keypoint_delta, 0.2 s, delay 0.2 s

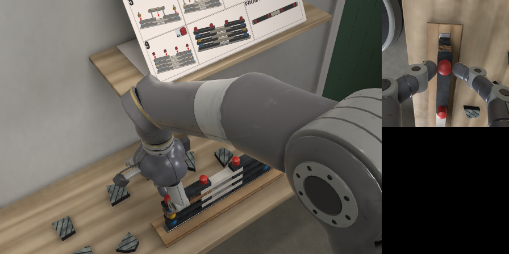R -94 712 483, 0 100 2, -55 -2 83, 20, tips 0 -23 176, 30 124 157, 0 20 178, -30 125 157. Base. Camera 847, -4 72 70, 100 6 0

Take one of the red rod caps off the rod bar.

R500502500489501517511501483t500513495i500497503m500479492r500497503 B500500500
